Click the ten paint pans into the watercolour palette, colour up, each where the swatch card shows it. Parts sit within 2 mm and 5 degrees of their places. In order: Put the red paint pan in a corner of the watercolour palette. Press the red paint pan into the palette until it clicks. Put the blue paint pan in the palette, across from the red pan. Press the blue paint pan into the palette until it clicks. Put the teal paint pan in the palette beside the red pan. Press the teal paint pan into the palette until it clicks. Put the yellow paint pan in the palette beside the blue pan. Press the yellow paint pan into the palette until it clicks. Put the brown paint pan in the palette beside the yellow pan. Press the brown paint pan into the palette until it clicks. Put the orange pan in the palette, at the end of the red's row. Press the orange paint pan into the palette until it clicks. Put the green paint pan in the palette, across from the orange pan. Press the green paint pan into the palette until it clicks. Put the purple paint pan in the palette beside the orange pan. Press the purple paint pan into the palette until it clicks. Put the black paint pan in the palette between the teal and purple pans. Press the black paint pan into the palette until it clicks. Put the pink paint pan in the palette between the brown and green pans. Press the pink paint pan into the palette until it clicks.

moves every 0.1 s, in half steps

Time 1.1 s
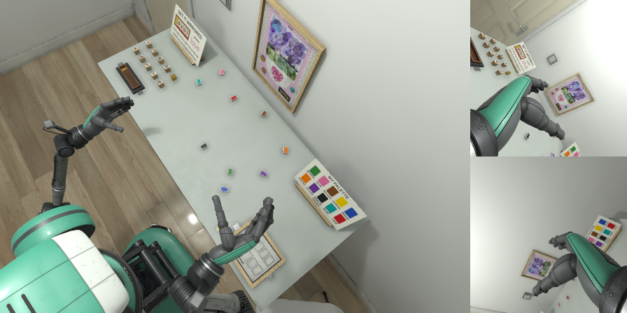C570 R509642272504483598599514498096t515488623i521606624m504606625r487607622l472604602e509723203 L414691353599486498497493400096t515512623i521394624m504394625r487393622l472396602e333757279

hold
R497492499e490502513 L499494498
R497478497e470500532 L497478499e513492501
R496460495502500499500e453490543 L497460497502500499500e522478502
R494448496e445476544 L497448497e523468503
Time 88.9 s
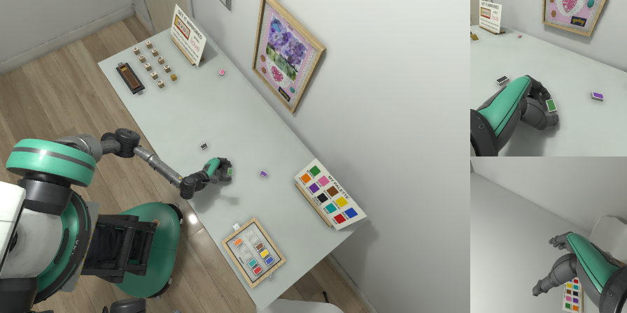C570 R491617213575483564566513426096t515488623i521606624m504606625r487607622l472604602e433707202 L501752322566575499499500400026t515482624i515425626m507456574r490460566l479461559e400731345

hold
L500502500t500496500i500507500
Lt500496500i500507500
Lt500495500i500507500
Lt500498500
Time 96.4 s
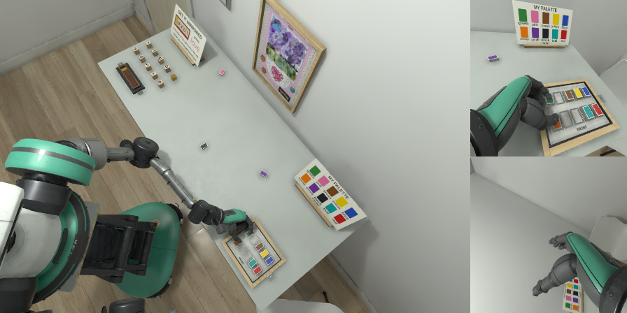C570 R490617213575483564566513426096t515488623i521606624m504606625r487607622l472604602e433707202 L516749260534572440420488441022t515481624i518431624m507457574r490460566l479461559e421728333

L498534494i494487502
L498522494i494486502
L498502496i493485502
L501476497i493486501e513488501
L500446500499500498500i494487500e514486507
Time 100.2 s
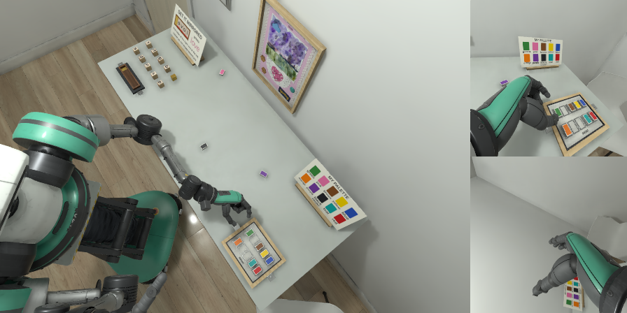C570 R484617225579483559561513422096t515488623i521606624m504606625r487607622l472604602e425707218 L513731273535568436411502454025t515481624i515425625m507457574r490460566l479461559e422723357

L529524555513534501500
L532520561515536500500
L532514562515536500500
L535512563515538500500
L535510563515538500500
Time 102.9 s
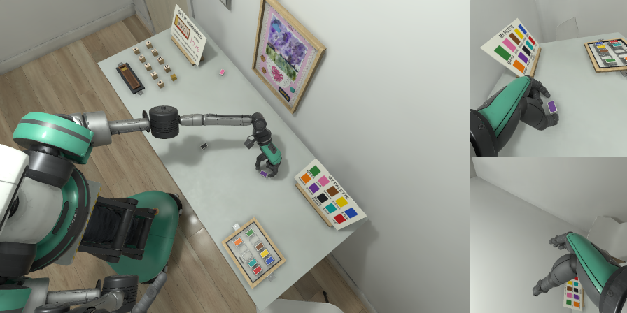C570 R484617225579483559561513422096t515488623i521606624m504606625r487607622l472604602e425707218 L537749322478591465415500553025t515481624i515425625m507457574r490460566l479461559e446695348

L501518497
L498514501
L498508501
hold
hold
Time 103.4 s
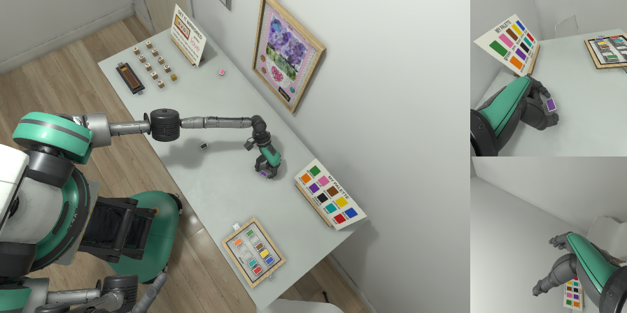C570 R484617225579483559561513422096t515488623i521606624m504606625r487607622l472604602e425707218 L537752322478591465415500553025t515481624i515425625m507457574r490460566l479461559e447695346

hold
L500498500
hold
L501498502
hold
L500498500
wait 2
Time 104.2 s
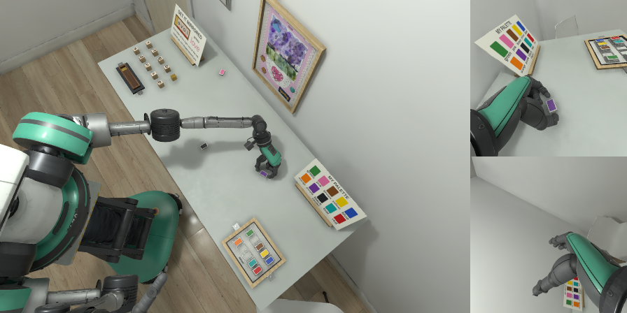C570 R484617225579483559561513422096t515488623i521606624m504606625r487607622l472604602e425707218 L537752322478591465415500553025t515481624i515425625m507457574r490460566l479461559e448694346

Lt500499500i500502500
L498502501t500497500i500504500
Li500504500
L500502500t500496500i500504500
Lt500496500i500504500
Lt500496500i500504500
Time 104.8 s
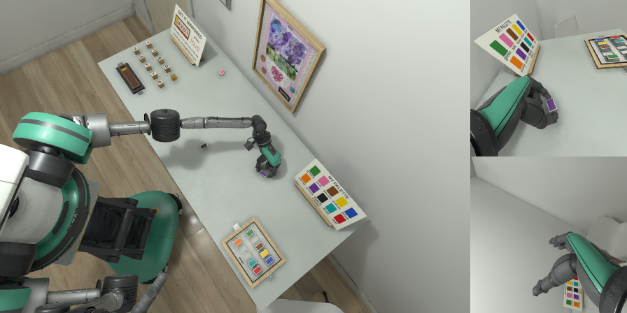C570 R484617225579483559561513422096t515488623i521606624m504606625r487607622l472604602e425707218 L537752322478591465415500553018t515477624i515430625m507457574r490460566l479461559e448694345

Lt500496500i500504500
Lt500496500i500504500
Lt500499500i500502500
L499494498t500495499i501506499m500500498r500499498l500500499
L498482496500496500500t500494498i501506498m500500497r500500497l501500497
L495470489500490500500t500492498i500508498m500500497r500500497
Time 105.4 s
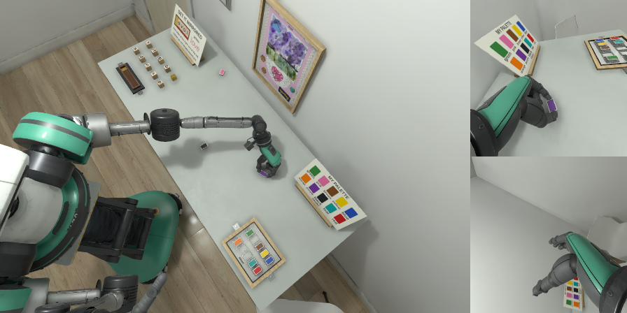C570 R484617225579483559561513422096t515488623i521606624m504606625r487607622l472604602e425707218 L537751322478591465415500552014t515474624i516433625m507456572r490460564l479461558e447695347

L490462476498482501500i500507498m500500497r500500497l501499498
L486462460491478504500m500500497r500500497l500500498e463522557
L482468451483474507500m500500497r500500497l500500498e468518548
L481474443478472509500m500500497r500500497l500500498
L478478437477468507500
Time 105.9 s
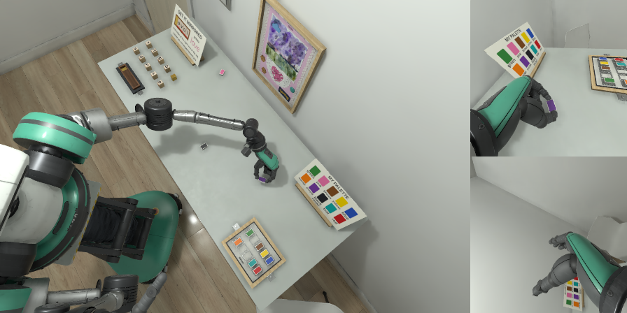C570 R484617225579483559561513422096t515488623i521606624m504606625r487607622l472604602e425707218 L535744313482588455407500537014t515474624i515433625m507456568r490460560l479460554e438701360

L475480430479466507500m500499498r500499498l500499498
L473484425483464505500
L470488417488462503500
L468490412494462500500m500500499r499498499
L468492407498462501500
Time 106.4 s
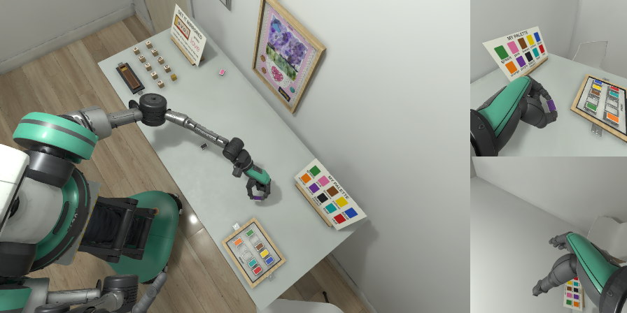C570 R484617225579483559561513422096t515488623i521606624m504606625r487607622l472604602e425707218 L528739292498580440400500504014t515474624i515433625m507455565r490459558l478459552e432705366

L467496405498460501500
L469500409501460502500
L471502410505460502500
L473504414512462504500
L474506417518464506500
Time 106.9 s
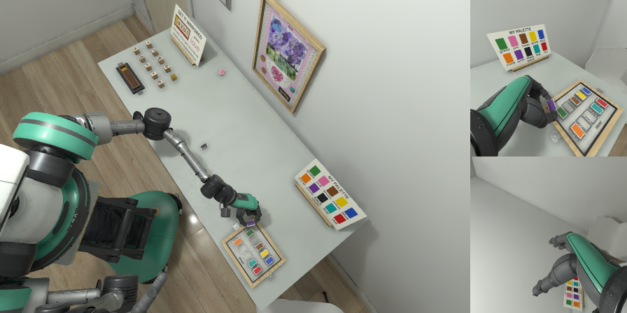C570 R484617225579483559561513422096t515488623i521606624m504606625r487607622l472604602e425707218 L521739271515581443403499474014t515474624i515433625m507456564r490458557l478459552e435713353

L477508423520466507500
L478512427521468509500e531498398
L481516434516472508500
L484520446512474508500
L486524460509480505500
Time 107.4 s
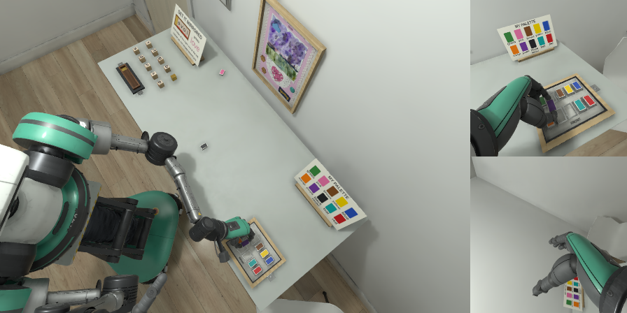C570 R484617225579483559561513422096t515488623i521606624m504606625r487607622l472604602e425707218 L516743252523590463416500446014t515474624i515433625m507456564r490458557l478459552e441714330

L490522476505488502500
L496516491
L499508498500498500500
hold
hold
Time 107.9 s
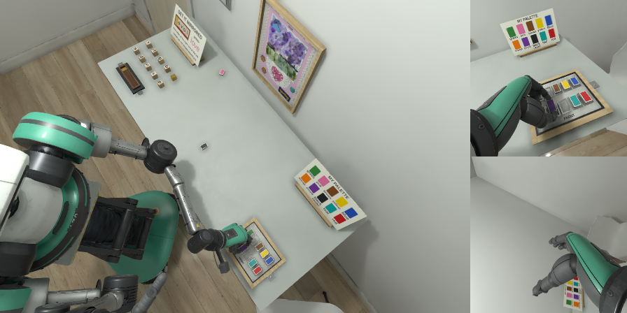C570 R484617225579483559561513422096t515488623i521606624m504606625r487607622l472604602e425707218 L515747249524591467419500441014t515474624i515433625m507456564r490458557l478459552e440714324

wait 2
L499502498
L498506496500498500500
L498512494
L498514496
L499516498
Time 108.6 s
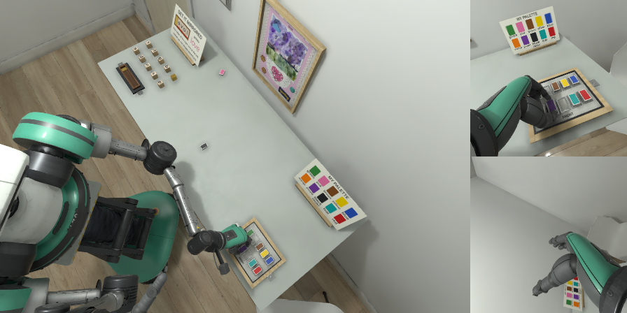C570 R484617225579483559561513422096t515488623i521606624m504606625r487607622l472604602e425707218 L515749248525591467419500441014t515474624i515433625m507456564r490458557l478459552e440715323

L500514500
L498512501
L500508500
L500504500
hold
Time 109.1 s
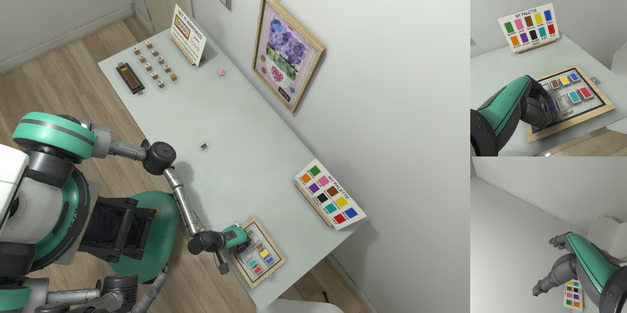C570 R484617225579483559561513422096t515488623i521606624m504606625r487607622l472604602e425707218 L515751248525591467419500441014t515474624i515433625m507456564r490458557l478459552e439716323

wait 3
Lt500496499i501504499
Lt499500500i500501500
Lt500501500i500499500
Lt500502500i500498500
Lt500502500i500498500
L500500500t500503500i500497500
Lt500504500i500495500m500501504r500500502l500501502
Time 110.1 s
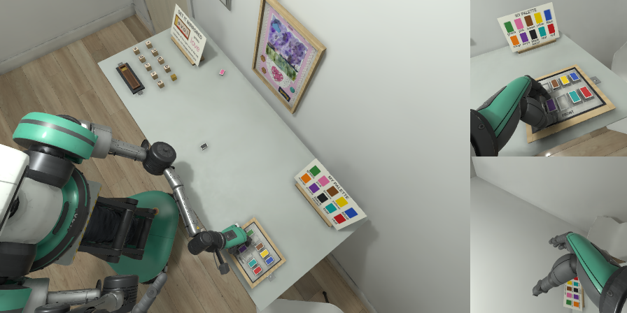C570 R484617225579483559561513422096t515488623i521606624m504606625r487607622l472604602e425707218 L515752248525591467419500441019t515477624i515430625m507456564r490458557l478459552e439716323

Lt500504500m500500506r500500504l500501504
Li500497500m499500506r500500504l500501503
Lm499500505r500500503
L500492500498500501500r500502504l501500502
L500480500496500502500m500500502r500502504
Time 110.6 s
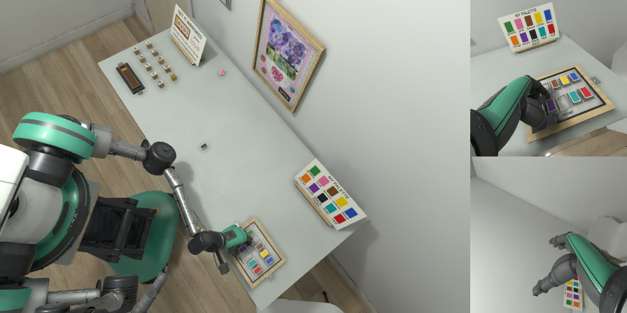C570 R484617225579483559561513422096t515488623i521606624m504606625r487607622l472604602e425707218 L515751248524591466419500441025t515481624i515425625m506456573r490458563l478460556e439716323

L498470501494500502500m500500502
L497468499489500505500l500500502
L491474495485500506500r500500501
L479484487485500506500e498502510
L473494483485500506500
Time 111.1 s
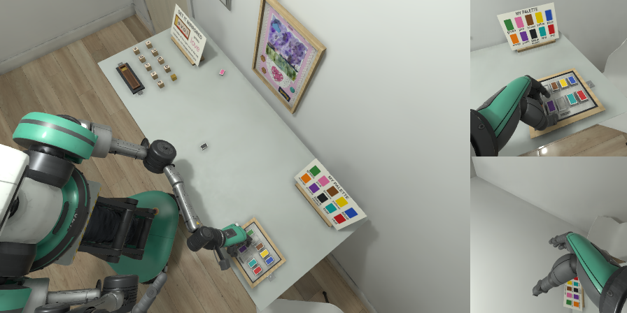C570 R484617225579483559561513422096t515488623i521606624m504606625r487607622l472604602e425707218 L513745247521588458420491441025t515481624i515425625m506457574r490460566l478460559e439716325

L474504485487498505500
L484512492489498505500
L494520496494500502500
L502526499
L503532501
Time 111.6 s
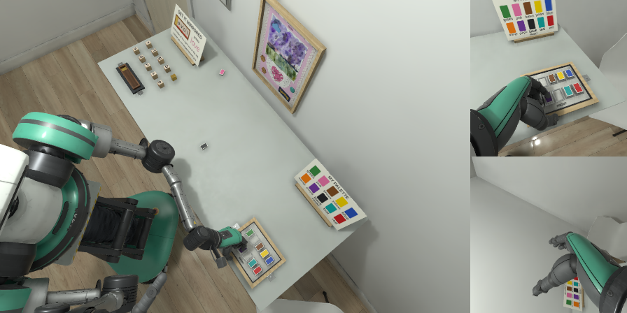C570 R484617225579483559561513422096t515488623i521606624m504606625r487607622l472604602e425707218 L509748245519585452420485442024t515481624i515426625m506457574r490460566l478460559e437718326

L501536502
L500542500i499497501
L499544498
Li498493502
L496540495i497491502
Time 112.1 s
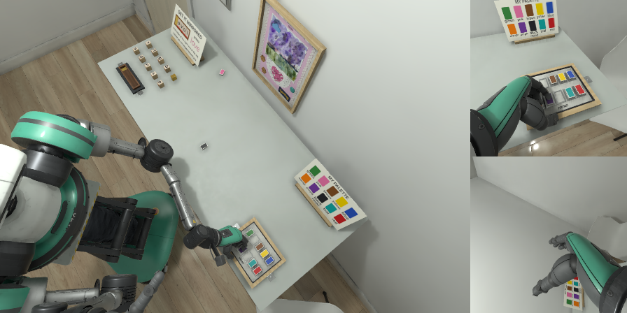C570 R483617226579483559561513422096t515488623i521606624m504606625r487607622l472604602e425707218 L510749246522585452420487441022t515481624i517432623m506456574r490460566l478460559e437719327

Li496489503
Li496488503
L496538495i496487503
L498526494i496486502
L497510497i495485502
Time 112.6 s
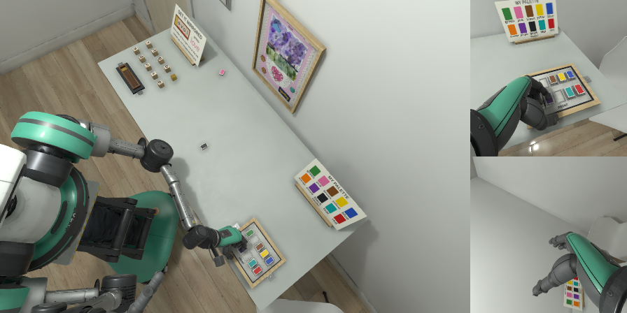C570 R483617225579483559561513422096t515488623i521606624m504606625r487607622l472604602e425707218 L510748245522585452420488442023t515481624i516429625m506456574r490460566l478460559e437719326

L496488510
L491470530500500504500i496487500e504492531
L481460564497498497500e493498568
L468460589492498490500i501505499
L461474605488496488500i502510499
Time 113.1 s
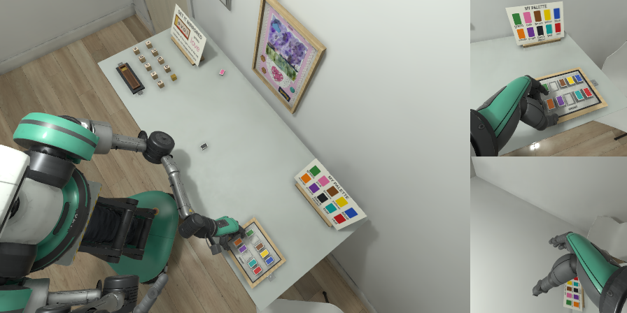C570 R484617225579483559561513422096t515488623i521606624m504606625r487607622l472604602e425707218 L506742256523584450420487441029t515481624i513416626m506456574r490460566l478460559e435719338

L460484607486498486500
L461490609488498488500i501505500e438494623
L463494609493498488500i501502500e437478619
L462494607e438464612
L462496607500500496500e436450607
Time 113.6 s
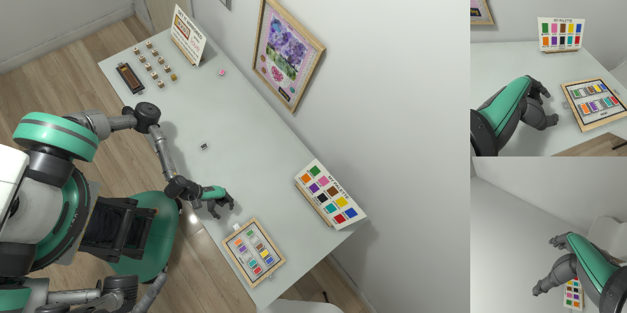C570 R484617225579483559561513422096t515488623i521606624m504606625r487607622l472604602e425707218 L496739283532577444420490440025t515481624i515425625m506456574r490460566l478460559e420717368

L462498607503500497500e436432602
L462500607506500498500
L462502607506500500500
L464502606509500501500
L463504604512500502500
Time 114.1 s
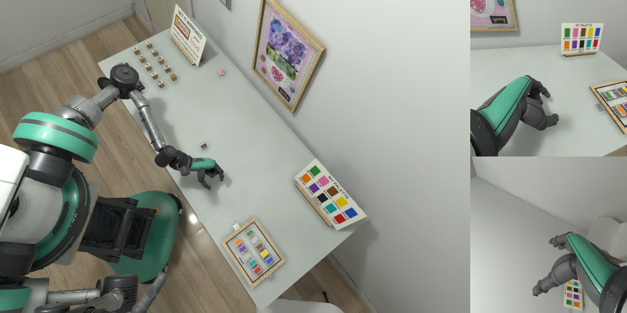C570 R484617225579483559561513422096t515488623i521606624m504606625r487607622l472604602e425707218 L487739310534578447420494440025t515481624i515425625m506456574r490460566l478460559e404693391

L465504603515500505500
L465508603519500509500
L467508603522502512500e474350495
L466512601525502513500e476382484
L468514595522500512500
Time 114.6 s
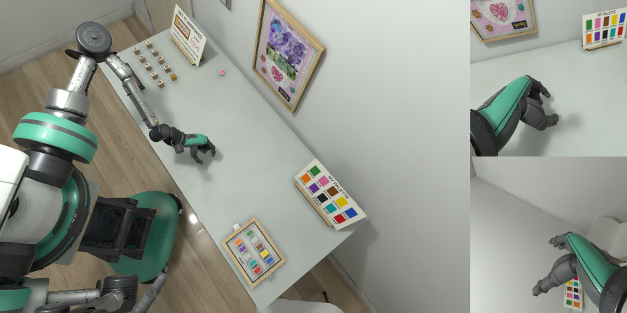C570 R484617225579483559561513422096t515488623i521606624m504606625r487607622l472604602e425707218 L478741336527588461420498440025t515481624i515425625m506456574r490460566l478460559e397653394

L471520581517500510500
L479520565513500505500
L487520542
L492518523
L497512508
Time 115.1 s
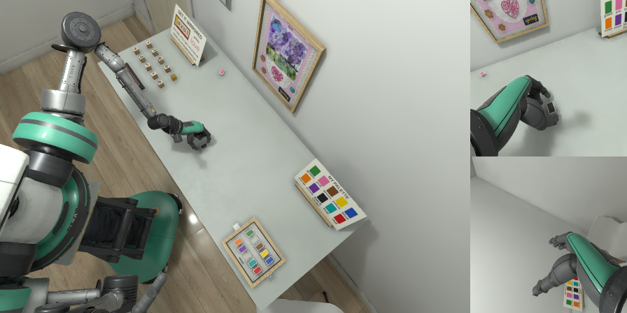C570 R484617225579483559561513422096t515488623i521606624m504606625r487607622l472604602e425707218 L472746351523592469420500440025t515481624i515425625m506456574r490460566l478460559e394645392

L499504503
hold
hold
hold
L501506502
L504512505500502500500
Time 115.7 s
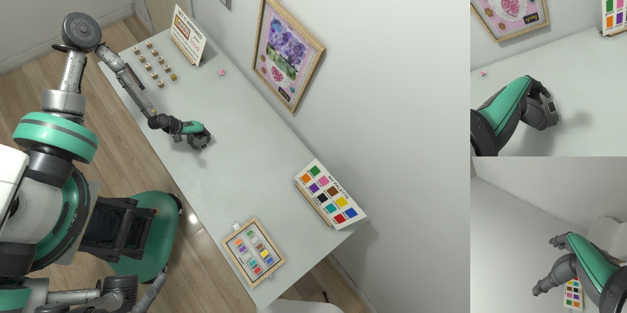C570 R484617225579483559561513422096t515488623i521606624m504606625r487607622l472604602e425707218 L472747351523592469420500440025t515481624i515425625m506456574r490460566l478460559e394646392

L505518507
L504520505
L500520500
L500514500
L500508500
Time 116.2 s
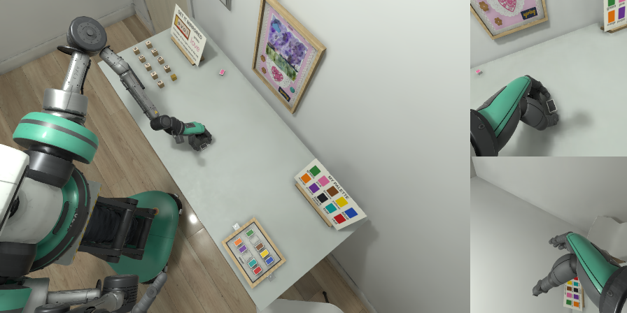C570 R484617225579483559561513422096t515488623i521606624m504606625r487607622l472604602e425707218 L473752352523592469420500441025t515481624i515425625m506456574r490460566l478460559e395650394

hold
hold
hold
L499500498t501496500i500504500
L500502500
Lt500496500i500504500
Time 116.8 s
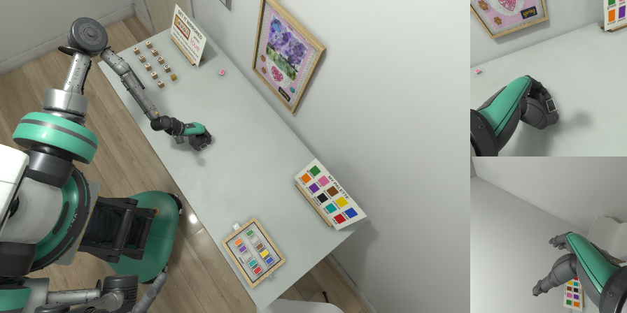C570 R484617225579483559561513422096t515488623i521606624m504606625r487607622l472604602e425707218 L473752352523592469420500441020t515478624i515428625m506456574r490460566l478460559e395651394

L500502500t500497500i500504500
Lt500497500i500504500
Lt500497500i500504500
Lt500496500i500505500
Lt500501500i499500500
Lt500497499i500504499m500500499r500500499
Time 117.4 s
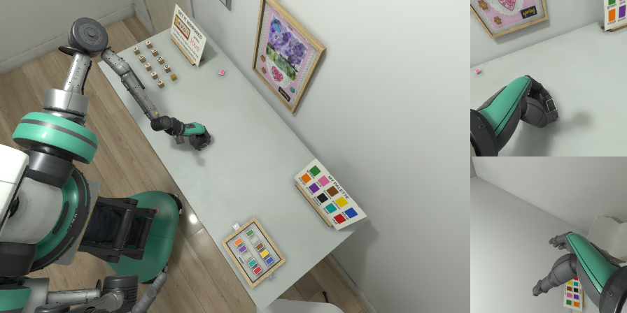C570 R484617225579483559561513422096t515488623i521606624m504606625r487607622l472604602e425707218 L473753352523592469420500441015t515475624i515432626m506456574r490460566l478460559e396651394

L501492497t500494498i501507498m500500497r500500497l501500498
L501482493t500493499
L507470480t500493499m500500497r500500497l501500497
L516464461499500498500m500500497r500500497
L526464437494500496500m500500497r500500497l500500498
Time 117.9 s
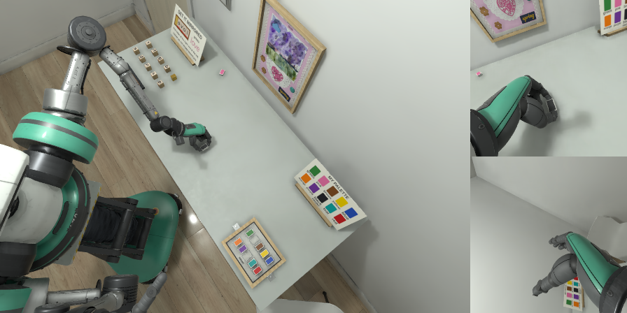C570 R484617225579483559561513422096t515488623i521606624m504606625r487607622l472604602e425707218 L475747348523592469420500441014t515474624i516433625m506456570r490460562l479460556e396650394

L533470417487500490500m500500497r500500497l500500498
L537476407482500488500
L541480401480500484500m500500497r500499498l500499498
L542486398481500486500
L544490397486500488500
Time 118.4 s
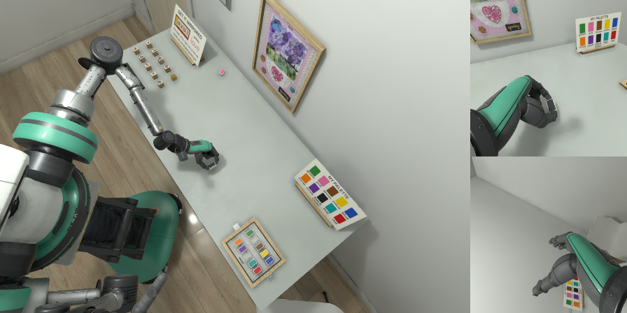C570 R484617225579483559561513422096t515488623i521606624m504606625r487607622l472604602e425707218 L485742325532584457420500441014t515474624i516433625m506456566r490459559l478459553e401675396

L544492397491500493500t501494499m500499499r500499499l500499499
L545494395
L544496391
L543498389
L543500389
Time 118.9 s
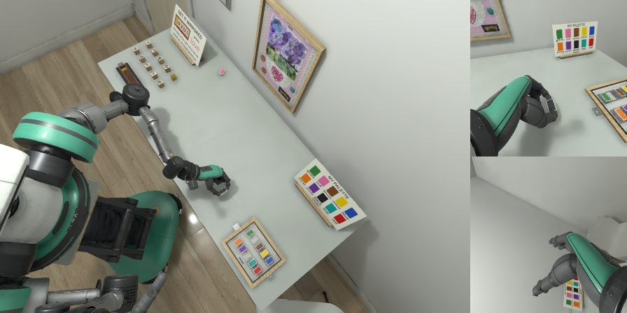C570 R484617225579483559561513422096t515488623i521606624m504606625r487607622l472604602e425707218 L495740301534582454419500441015t515474624i516433625m506455565r490458558l478458552e413712377

L544502391
L544502391501500502500
L544504391506500504500e564520389
L544506391509500507500e566504382
L544508393515500511500e564490376
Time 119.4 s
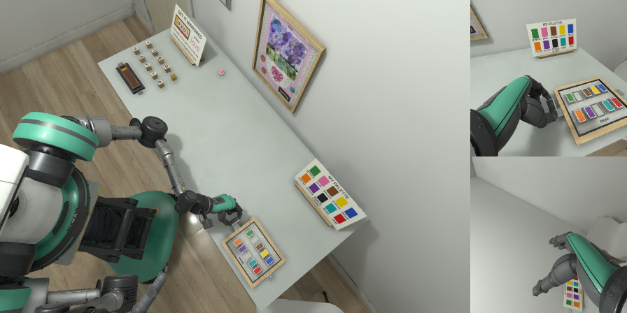C570 R484617225579483559561513422096t515488623i521606624m504606625r487607622l472604602e425707218 L507741270532584457419500441015t515474624i516433625m506455565r490458558l478458552e430721348

L543510394516500513500e557480370
L543512395518500512500
L537518407515500511500
L530522425509500507500
L520524449
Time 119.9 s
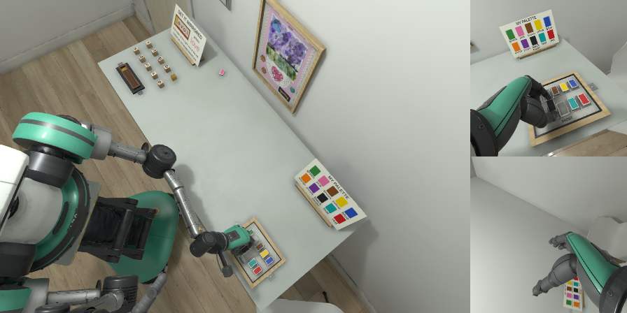C570 R484617225579483559561514422096t515488623i521606624m504606625r487607622l472604602e425707218 L517745246523592469419500441015t515474624i516433625m506455565r490458558l478458552e440714318

L514524470
L508518488
hold
hold
hold
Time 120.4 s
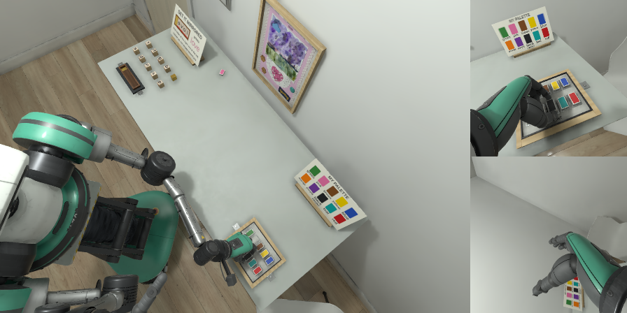C570 R484617225579483559561513422096t515488623i521606624m504606625r487607622l472604602e425707218 L519749242523592469419500441015t515474624i516433625m506455565r490458558l478458552e440713313

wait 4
L500502500
L501506502500498500500
L499510503
L498510501
L500510500
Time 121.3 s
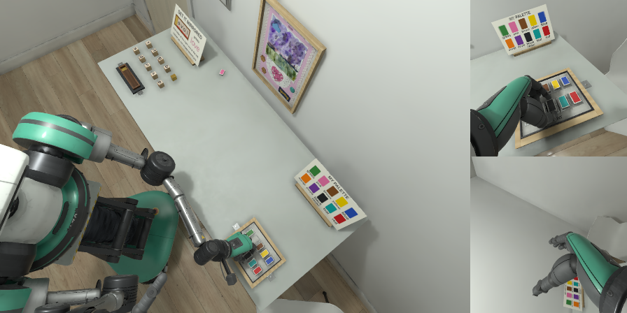C570 R484617225579483559561513422096t515488623i521606624m504606625r487607622l472604602e425707218 L519751243523592469420500440015t515474624i516433625m506455565r490458558l478458552e439714313

L500508500
hold
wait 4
Lt500497499i500503499
Lt499500500i500501500
Lt500501500i500499500
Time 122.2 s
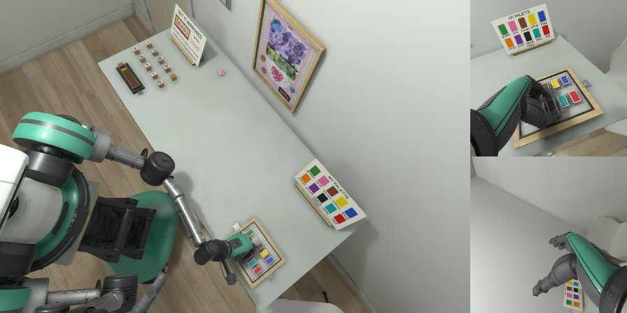C570 R484617225579483559561513422096t515488623i521606624m504606625r487607622l472604602e425707218 L519751242523592469420500440015t516475624i515433625m506455565r490458558l478458552e439714313

Lt500502500i500498500
L500502500t500502500i500498500
Lt500503500i500497500
Lt500506500i500495500m500501504r500500502l500501501
Lt499506500m500500506l501503503
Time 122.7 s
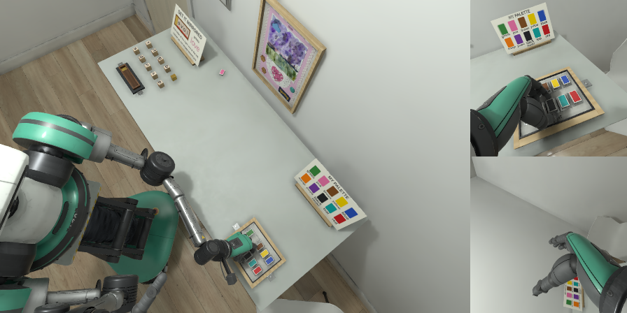C570 R484617225579483559561513422096t515488623i521606624m504606625r487607622l472604602e425707218 L519752243523592469420500440021t516478624i515429625m506456566r490458558l478459552e439714313

Lt499506500i500497500m500501507r500501506l501502504
Lm500500505l501502503
L500492500r500501505l500500502
L500480500498500501500m500500502r500500502l500500502
L499468498493500503500t499499500r500500502
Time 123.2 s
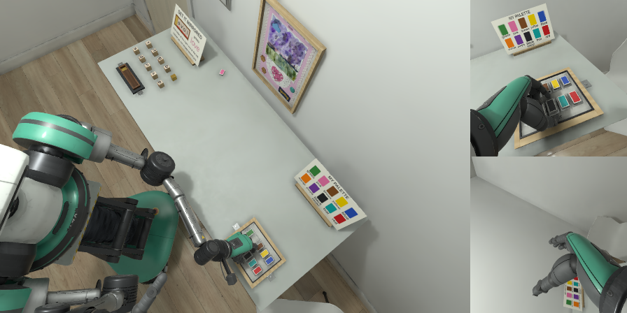C570 R484617225579483559561513422096t515488623i521606624m504606625r487607622l472604602e425707218 L519750242523592468420500440028t515484624i515426625m506456573r490460565l479461557e439714313

L497468499486500504500t500498500l500500502
L490474496484500504500e503502518
L479484491483498505500t500498500e498508516
L474492485483498505500
L476502484484500504500
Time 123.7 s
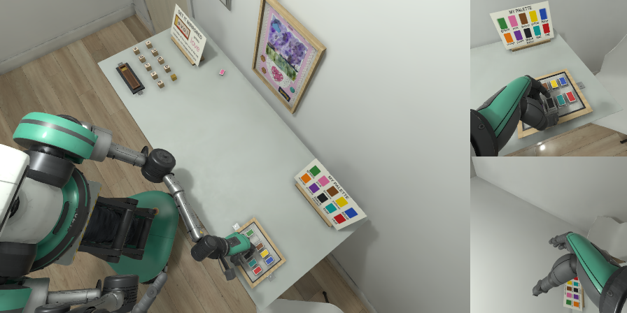C570 R484617225579483559561513422096t515488623i521606624m504606625r487607622l472604602e425707218 L516745240520588457420489440025t515481624i515426625m506457574r490460566l478461559e439715316

L485512489488500503500
L494520496
L501526502
L503532501
L501536502
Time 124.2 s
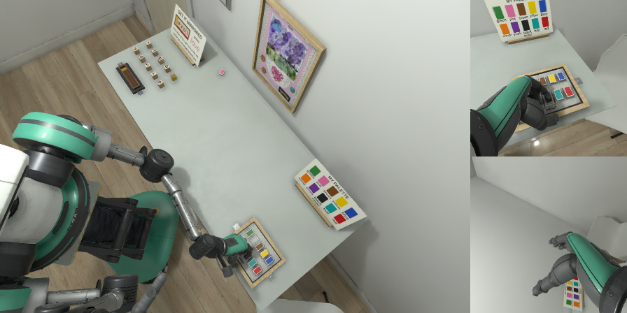C570 R484617225579483559561513422096t515488623i521606624m504606625r487607622l472604602e425707218 L514748239520585452421485441023t515481624i516429624m506457574r490460566l478461559e437718317

L498542501i498496501
L498544501
Li497492502
Li496490502
Li496489503
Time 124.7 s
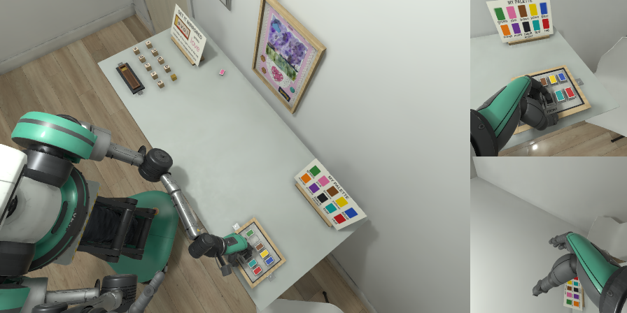C570 R483617225579483559561513422096t515488623i521606624m504606625r487607622l472604602e425707218 L514749239522585452420487441022t515481624i517432623m506456574r490460566l478461559e437718318

L497540497i495487503
L497538497i495486503
L497528497i495485502
L499514498i494484501
L500490500500500506500i494485501
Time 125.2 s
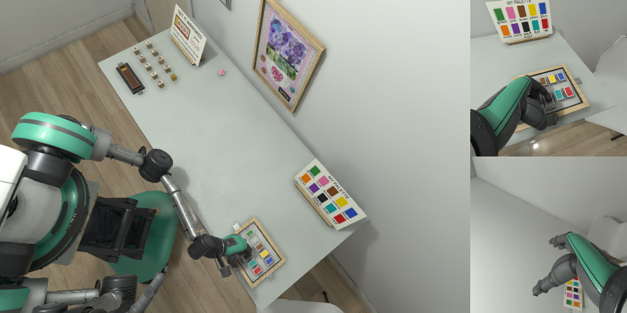C570 R483617225579483559561513422096t515488623i521606624m504606625r487607622l472604602e425707218 L514748239521585452420487441023t515481624i515428625m506456574r490460566l478461559e437718317

L501462502499500503500i495485500e510486504
L499430503498498490500i497489500e513484510
L496410502498498479500i501505499e510486513
L494418500496498476500i502510499e507492512
L496432500498500479500i502510499
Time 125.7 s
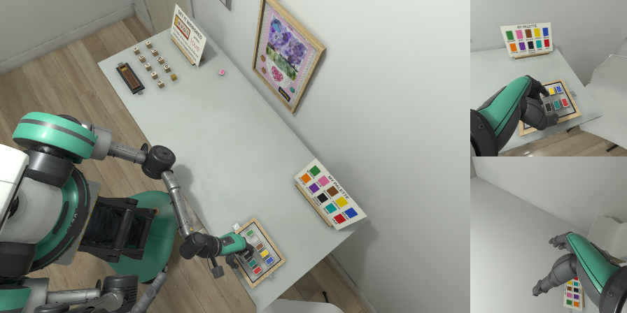C570 R484617225579483559561513422096t515488623i521606624m504606625r487607622l472604602e425707218 L514730239532581451420496441027t515481624i514422625m506456574r490460566l478461559e439716320

L499454498498500486500i502505500
L499470498499500492500
L500484500
hold
hold
